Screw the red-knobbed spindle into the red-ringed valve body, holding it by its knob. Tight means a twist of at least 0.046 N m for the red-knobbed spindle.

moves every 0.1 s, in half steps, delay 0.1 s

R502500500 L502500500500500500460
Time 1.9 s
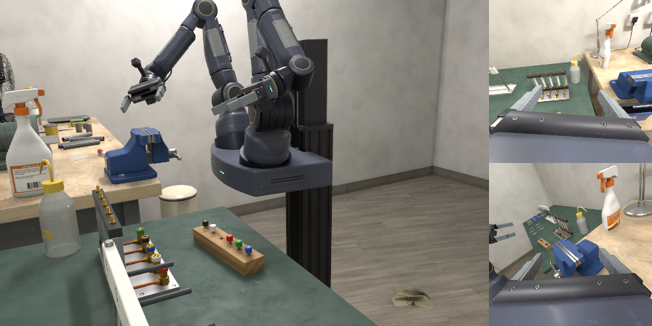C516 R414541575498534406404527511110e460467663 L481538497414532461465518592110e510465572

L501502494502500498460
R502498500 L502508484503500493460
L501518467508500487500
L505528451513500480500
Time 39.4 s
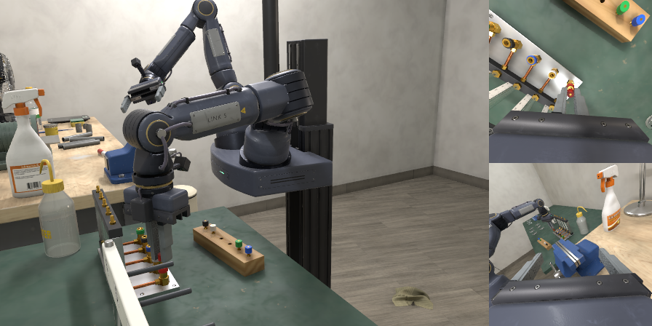C516 R414541575498534406404527511110e460467663 L456593418500600500580500440013e518527465

L501500504502608500500
L501500504500606500500e502512498
L501500504500610502500
L501500504502608502500e499514496
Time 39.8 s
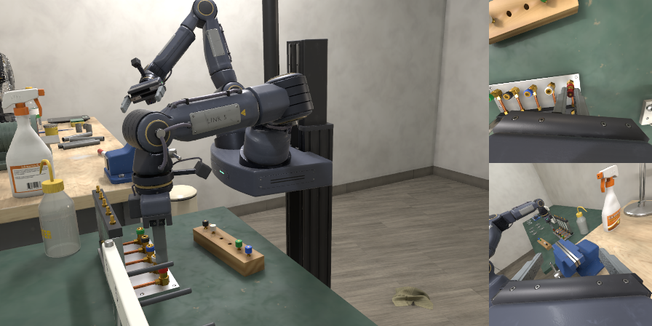C516 R414541575498534406404527511110e460467663 L456593418500600500512500401013e518529465

L501500504502608500500
L501500504500606500500e500508498
L501500504500610500500
L501500504502608500500e502512500
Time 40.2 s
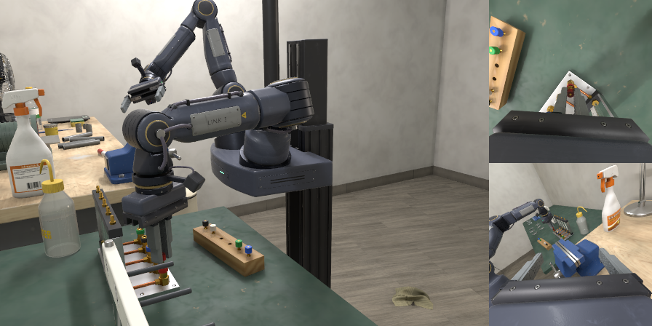C516 R414541575498534406404527511110e460467663 L456593418500600500436500423013e519531465

L501500504502608500500
L501500504502608502500e502514498
L501500504502610502500
L501500504502608502500
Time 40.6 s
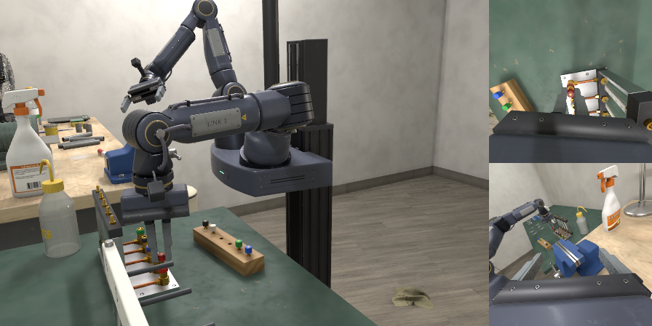C516 R414541575498534406404527511110e460467663 L456594418500600500400500503013e519533464

L501500504500604500500e502508500
L501500504500586500500
L501500504500562500510e502518498
L501500504500532500508
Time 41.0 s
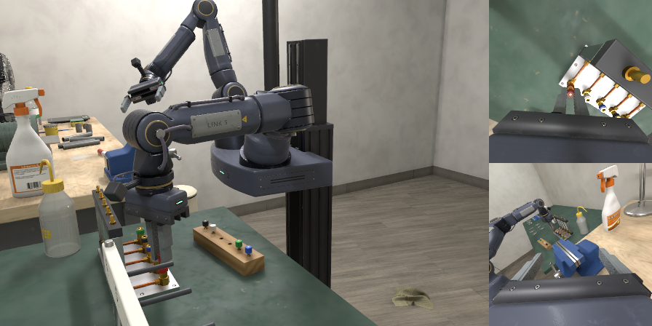C516 R414541575498534406404527511110e460467663 L456594418501600500425501566013e519535464

L501500504502512502500
L500498502
L502496502500500500500
hold
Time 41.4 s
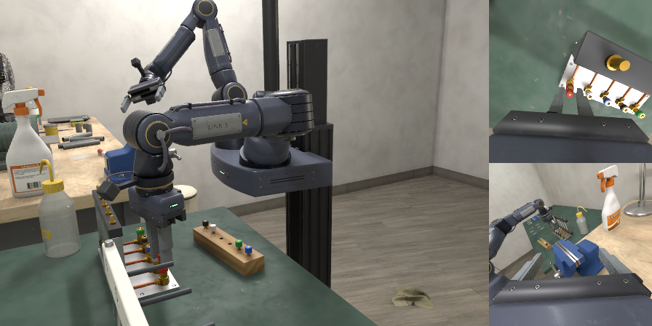C516 R414541575498534406404527511110e460467663 L456594418500600501432499573023e519536464

L502498502
hold
hold
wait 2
L500498502500478500500e500508500
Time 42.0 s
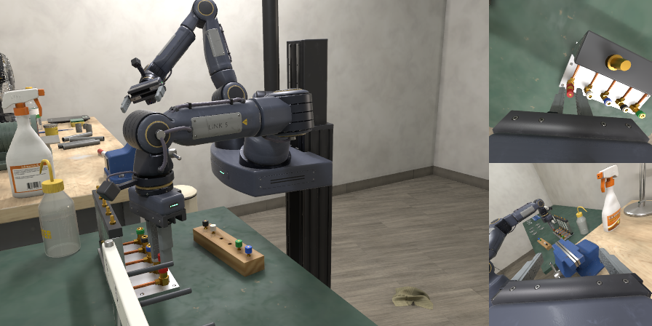C516 R414541575498534406404527511110e460467663 L456594418500600500432500573021e519536464

L500498502500454500500
L500498502500430500500
L500496502498412500500e500498500
L502496502498402498500
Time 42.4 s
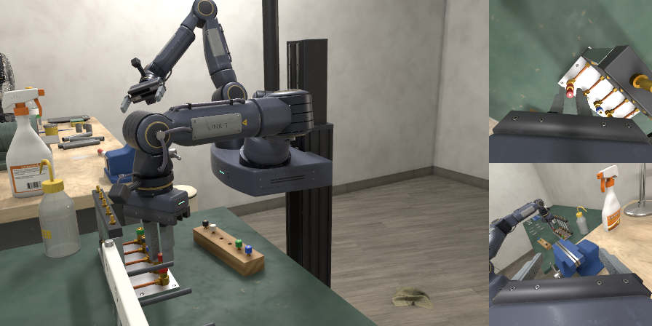C516 R414541575498534406404527511110e460467663 L456594418500600501409500541021e519536464

L502498502500404498500
L500496502500422500500e498498500
L500496502498442500500
L502498502498470500500
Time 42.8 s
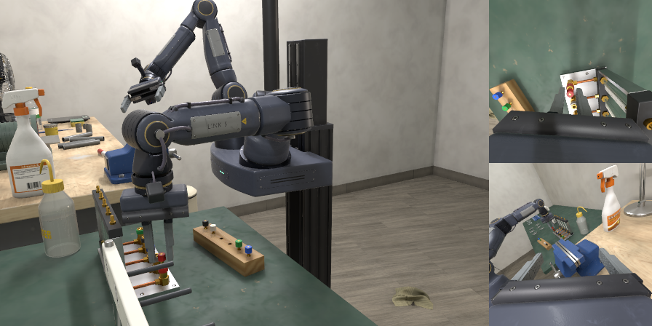C516 R414541575498534406404527511110e460467663 L456594418500600500402500478021e519535464

L500498502500490500500
hold
L501498504500500500488
hold
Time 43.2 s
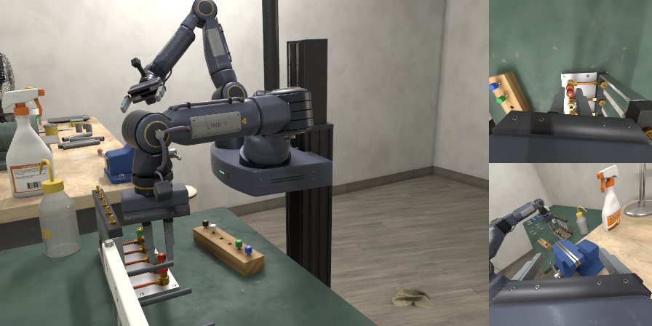C516 R414541575498534406404527511110e460467663 L456594418500600500405500470021e519535464

L502496502
hold
hold
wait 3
L500496502500520500500
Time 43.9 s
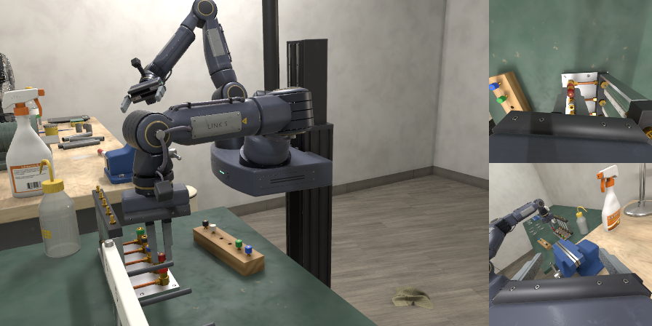C516 R414541575498534406404527511110e460467663 L456594418500600500405501470013e519535464

L500496502500542500500
L500496502500566502500e502508500
L500496502500584502500
L500496502500594500500
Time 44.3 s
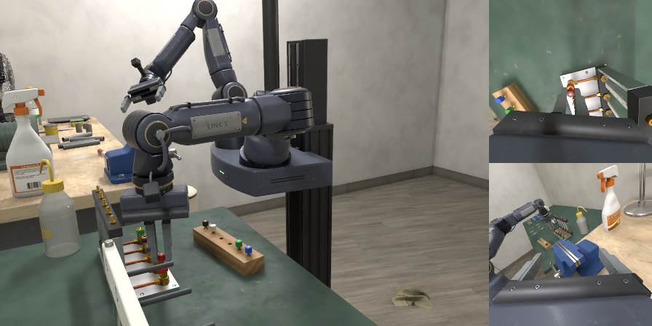C516 R414541575498534406404527511110e460467663 L456594418500600500400500498013e519536464

L500498502500590500500e496504499
L500498502500574502500
L500498502500554502500
L501498504500530500500
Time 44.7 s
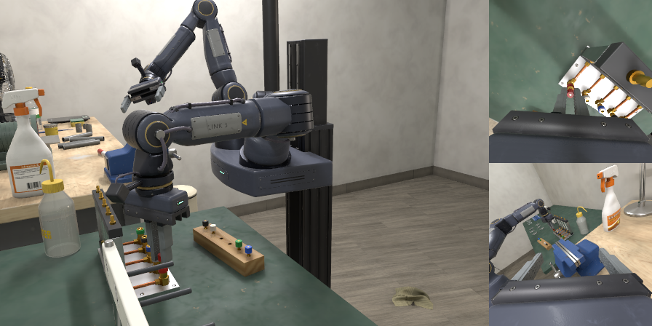C516 R414541575498534406404527511110e460467663 L456594418500600500418500558013e519536464

hold
hold
L501498504500500500517
hold
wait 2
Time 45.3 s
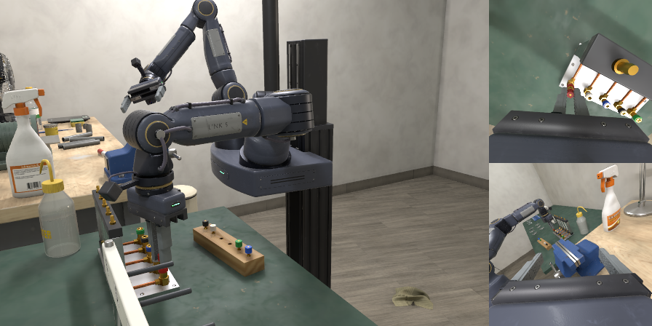C516 R414541575498534406404527511110e460467663 L456594418500600500427500568013e519536464

hold
hold
L502494502
L502484502
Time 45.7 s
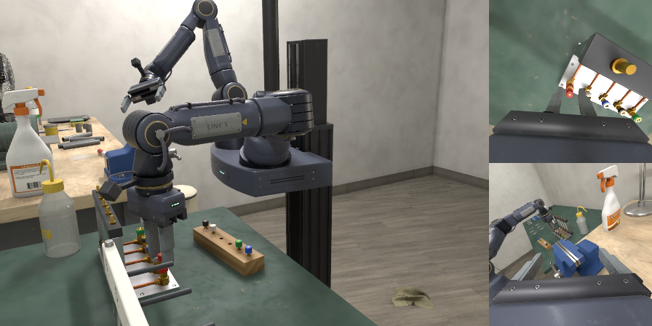C516 R414541575498534406404527511110e460467663 L456594418500600500427500568030e519536464

L500468502
L500450502492494503500e513480504
L503436504483486509500
L508428515478480513500
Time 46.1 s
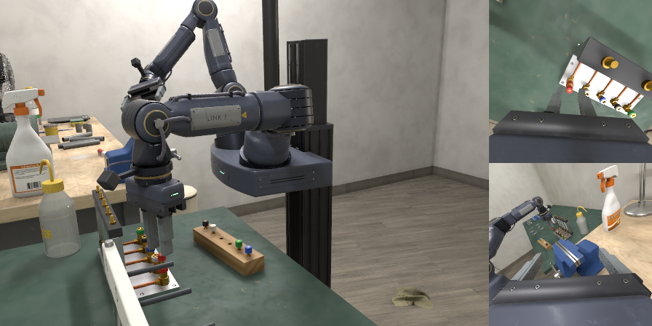C516 R413541574498534406404527511110e460467663 L456588418499600498426501567030e520533464

L514426526478476513500
L517430536478476515500e566454525
L520436542476476518500e571456530
L521446543478478517500e565460533
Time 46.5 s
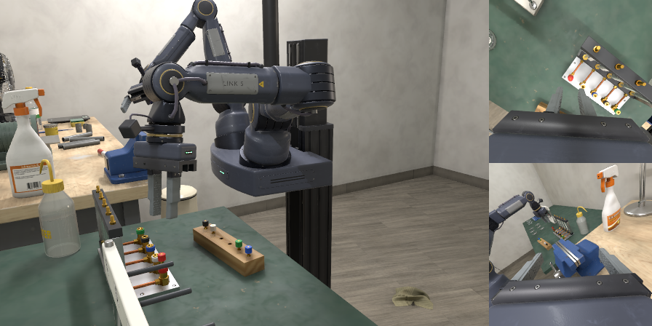C516 R414541575498534406404527511110e460467663 L458573423491598480415503553030e533522469

L519454544482482515500e555464532
L515468532488488512500
L511478521493492507500
L506488511497496505500
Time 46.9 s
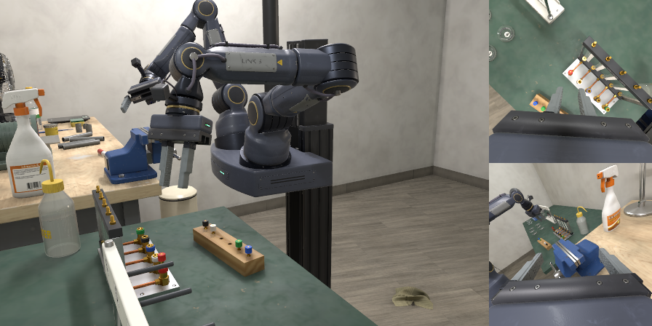C516 R414541575498534406404527511110e460467663 L462563431484592465409500541030e545515476

hold
hold
hold
L503498504
hold
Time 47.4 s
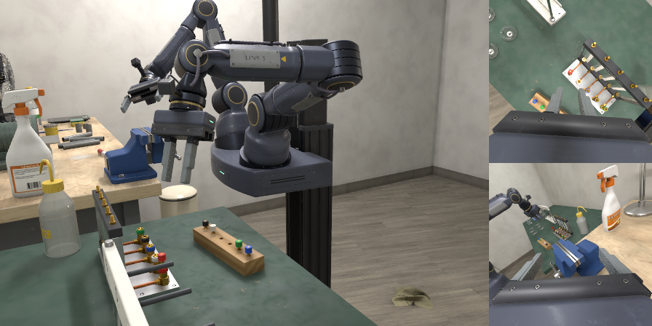C516 R414541575498534406404527511110e460467663 L462562432483591463408499539030e547514477

hold
hold
hold
hold
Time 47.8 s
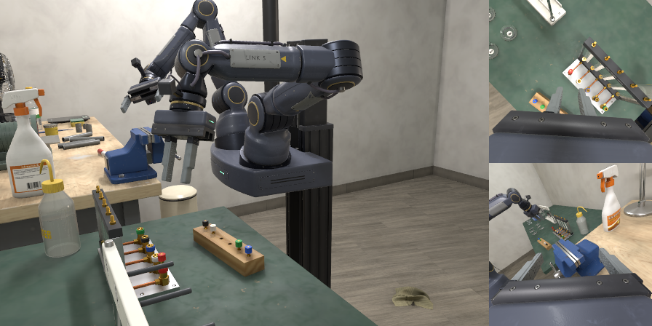C516 R414541575498534406404527511110e460467663 L462562432483591463408499539030e547514477

hold
hold
hold
